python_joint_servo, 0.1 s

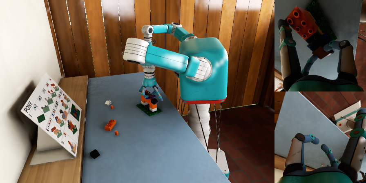R joints 81 88 -59 120 105 -94 -55, 396 -345 199, 1 0 -100, -29 96 0, 11, tips 0 -13 111, 96 0 108, 0 12 111, -92 0 112. L joints 113 57 -102 138 -84 63 -30, 307 156 103, 1 0 -100, -63 -78 0, 27, tips 0 20 110, 91 0 113, 0 -20 110, -98 0 106. Torso joints 305. Base. Camera 126 1216 651, 21 -88 -43, -98 -21 -5
right.servo_j([1.412, 1.535, -1.022, 2.086, 1.839, -1.648, -0.959])
right.gripper.move(0.011)
right.move_thumb(0.000, -0.013, 0.111)
right.move_index(0.096, 0.000, 0.108)
right.move_middle(0.000, 0.012, 0.111)
right.move_ring(-0.092, 0.000, 0.112)
left.servo_j([1.969, 0.992, -1.775, 2.407, -1.469, 1.098, -0.525])
left.gripper.move(0.027)
left.move_thumb(0.000, 0.020, 0.110)
left.move_index(0.091, 0.000, 0.113)
left.move_middle(0.000, -0.020, 0.110)
left.move_ring(-0.098, 0.000, 0.106)
torso.move(0.305)
base.move(0.000, 0.000, 0.000)

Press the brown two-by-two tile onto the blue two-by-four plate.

right.gripper.move(0.012)
right.move_middle(0.000, 0.013, 0.111)
right.move_ring(-0.095, 0.000, 0.109)
left.gripper.move(0.012)
left.move_thumb(0.000, 0.007, 0.101)
left.move_index(0.093, 0.000, 0.111)
left.move_middle(0.000, 0.001, 0.095)
left.move_ring(-0.097, 0.000, 0.107)
base.move(0.000, 0.000, 0.001)
